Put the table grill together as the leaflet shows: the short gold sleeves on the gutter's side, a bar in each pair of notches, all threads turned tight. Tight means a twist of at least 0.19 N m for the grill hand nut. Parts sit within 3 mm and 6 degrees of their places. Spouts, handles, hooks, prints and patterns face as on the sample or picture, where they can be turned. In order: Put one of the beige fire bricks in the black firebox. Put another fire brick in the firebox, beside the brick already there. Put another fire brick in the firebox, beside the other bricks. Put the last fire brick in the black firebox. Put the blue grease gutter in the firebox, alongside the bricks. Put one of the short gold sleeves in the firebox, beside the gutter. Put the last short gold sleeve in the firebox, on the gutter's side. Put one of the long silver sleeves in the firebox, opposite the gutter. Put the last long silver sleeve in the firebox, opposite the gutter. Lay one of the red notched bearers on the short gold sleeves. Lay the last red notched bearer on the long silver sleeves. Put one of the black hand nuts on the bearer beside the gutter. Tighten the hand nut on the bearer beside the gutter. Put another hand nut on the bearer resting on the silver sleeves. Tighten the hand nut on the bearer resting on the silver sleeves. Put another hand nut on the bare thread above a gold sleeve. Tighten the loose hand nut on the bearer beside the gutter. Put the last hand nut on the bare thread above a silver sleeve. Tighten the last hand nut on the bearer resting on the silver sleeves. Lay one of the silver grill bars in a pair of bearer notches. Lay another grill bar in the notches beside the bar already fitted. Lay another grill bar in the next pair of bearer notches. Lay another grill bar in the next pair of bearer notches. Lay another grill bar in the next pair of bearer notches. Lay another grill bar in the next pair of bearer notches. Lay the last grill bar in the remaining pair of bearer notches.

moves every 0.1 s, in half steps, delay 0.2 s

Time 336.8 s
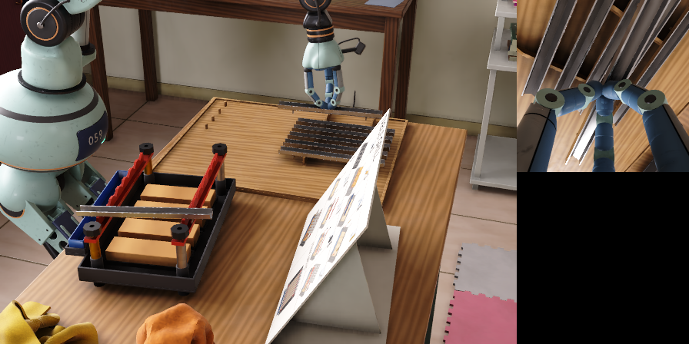C529 R537673640513598486471490405000t500492646i506503646m496505645e452581667

R432472416498498499500
R432470416498498499500
R433470417497498500500
R432470416
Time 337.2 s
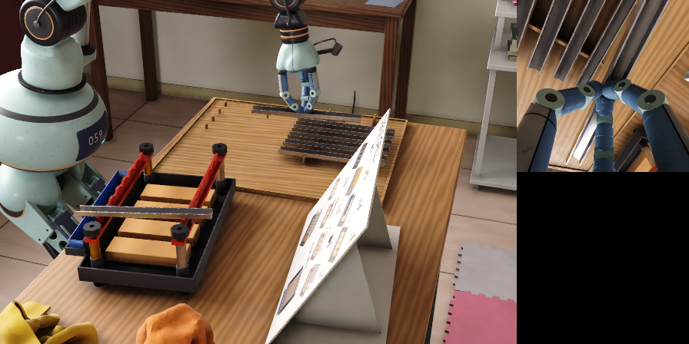C529 R522667622514598485473490404000t500492646i506503646m496505645e441571661

R432470416497498500500
R433470415
R432472416498498499500
R432474416
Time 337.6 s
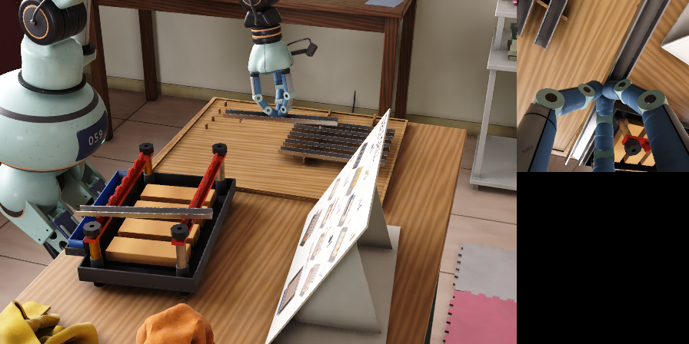C529 R507661603515598484474488404000t500492646i506503646m496505645e432565656

R432480416497498500500
R433488415497498500500
R431492413
R430496415498498499500
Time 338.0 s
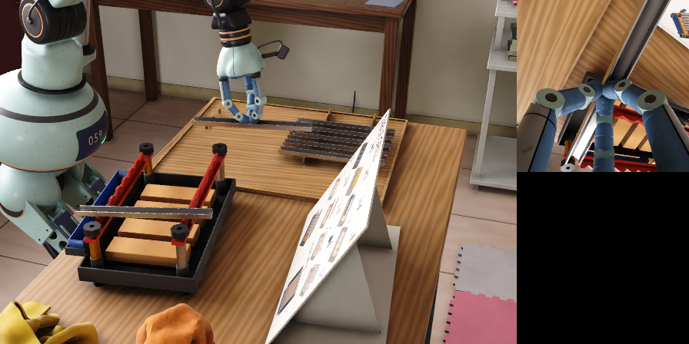C529 R495657587516597484475488404000t500492646i506503646m496505645e425562650

R428498414
R428498414497498500500
R430496415496498499500
R430498415
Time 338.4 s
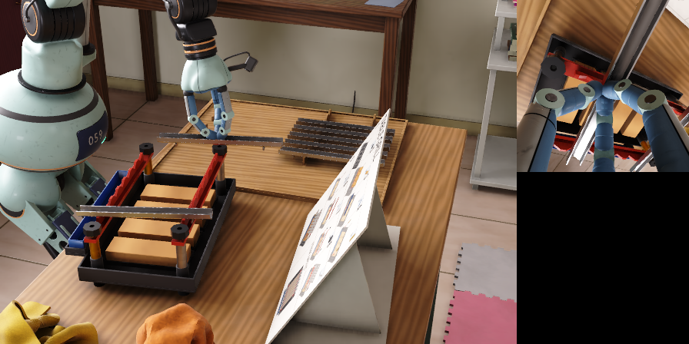C529 R477656566517597483477487404000t500492646i506503646m496505645e420563642

R430496412
R431498413498498499500
R432500416
R437506426497498500500
